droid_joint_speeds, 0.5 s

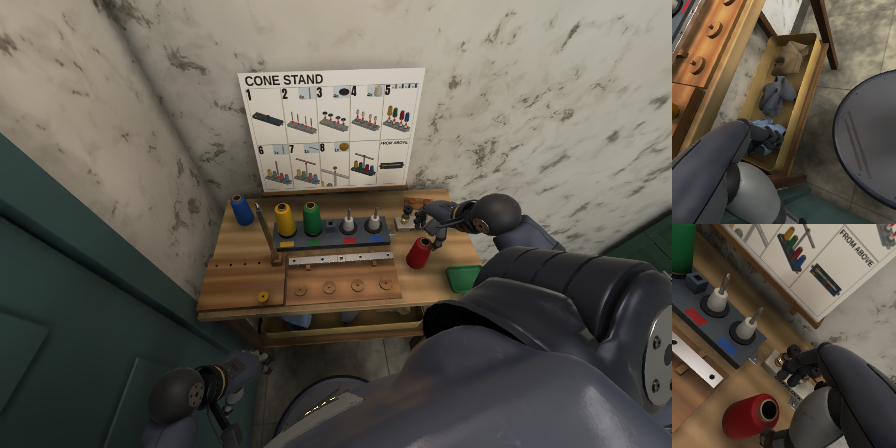R joints -44 35 41 138 39 -71 23, 304 -439 134, 0 0 -100, 95 -31 0, 56, tips 15 11 124, 24 82 125, 6 83 126, -10 40 66, -21 39 59. L joints -15 14 -25 123 20 -88 -38, 267 97 -22, -13 25 -96, -34 90 28, 96, tips 15 12 123, 21 -106 124, 4 -106 125, -13 -107 122, -28 -104 102. Torso joints 736. Base. Head -33 52. Camera 113 -41 660, 52 -33 -79, -54 -84 0

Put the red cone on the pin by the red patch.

[-0.02, -0.07, -0.10, -0.05, -0.10, 0.11, -0.04, 0.50, 0.000, 0.015, -0.001, 0.000, -0.009, -0.001, 0.000, -0.009, -0.001, 0.000, 0.000, 0.000, 0.000, 0.000, 0.000, 0.00, 0.00, 0.00, 0.00, 0.00, 0.00, 0.00, 0.00, 0.000, 0.000, 0.000, 0.000, 0.000, 0.000, 0.000, 0.000, 0.000, 0.000, 0.000, 0.000, 0.000, 0.000, 0.000, 0.000, 0.000, 0.000, 0.000, 0.00, 0.00]
